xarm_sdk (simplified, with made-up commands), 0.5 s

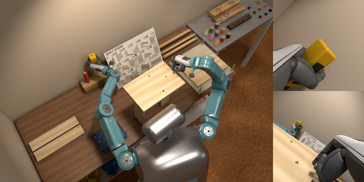R 480 -180 1225, 16 32 -93, 90 33 27, 0, tips 21 44 80, 17 48 125, 6 44 74. L 854 230 1096, 100 -5 8, -5 -100 5, 0, tips 17 -40 119, 20 -52 121, 5 -42 120. Base. Camera -243 285 2397, 48 -16 -86, -34 -94 -2
right.set_servo_cartesian([480.1, -179.7, 1224.6, 163.9, -13.5, 114.2])
right.set_gripper_position(0)
right.move_thumb(21.5, 43.6, 80.4)
right.move_index(17.4, 47.8, 124.5)
right.move_middle(5.7, 43.7, 74.1)
left.set_servo_cartesian([853.8, 230.1, 1096.1, 30.8, -84.6, 146.2])
left.set_gripper_position(0)
left.move_thumb(16.9, -39.9, 118.7)
left.move_index(20.3, -51.5, 121.3)
left.move_middle(5.0, -41.8, 119.6)
base.move(0.0, 0.0, 0.0)

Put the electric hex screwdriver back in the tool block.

right.set_servo_cartesian([479.5, -179.8, 1224.7, 163.9, -13.5, 114.2])
right.move_thumb(21.9, 44.4, 80.5)
right.move_index(17.3, 47.7, 124.9)
right.move_middle(5.7, 43.7, 74.0)
left.set_servo_cartesian([862.6, 227.3, 1062.2, 32.5, -85.1, 145.2])
left.move_thumb(19.3, -62.8, 107.8)
left.move_index(19.6, -31.8, 111.7)
left.move_middle(5.0, -37.4, 117.7)
base.move(-0.1, -0.1, 0.0)
